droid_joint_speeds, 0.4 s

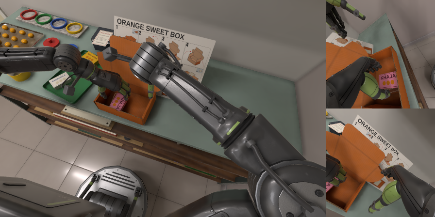R joints 134 42 -117 111 86 -67 69, 496 -161 1089, 1 1 -100, 100 -1 1, 96, tips 15 -13 123, 21 105 124, 4 107 125, -12 107 122, -28 101 104. L joints 91 33 -89 101 95 -54 -7, 463 4 955, 1 0 -100, -27 96 -1, 72, tips 15 -3 124, 21 -90 125, 4 -91 125, -13 -91 122, -27 -92 108. Torso joints 380. Base. Camera 184 -249 1510, 46 7 -89, 28 -96 6

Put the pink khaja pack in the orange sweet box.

[-0.02, 0.00, -0.01, 0.02, -0.03, 0.02, 0.02, 0.00, 0.000, 0.000, 0.000, 0.000, 0.000, 0.000, 0.000, 0.000, 0.000, 0.000, 0.000, 0.000, 0.000, 0.000, 0.000, -0.23, -0.10, 0.11, -0.29, 0.35, -0.18, -0.96, 0.25, 0.000, 0.000, 0.000, 0.000, 0.000, 0.000, 0.000, 0.000, 0.000, 0.000, 0.000, 0.000, 0.000, 0.000, 0.000, 0.012, 0.000, 0.000, 0.000]
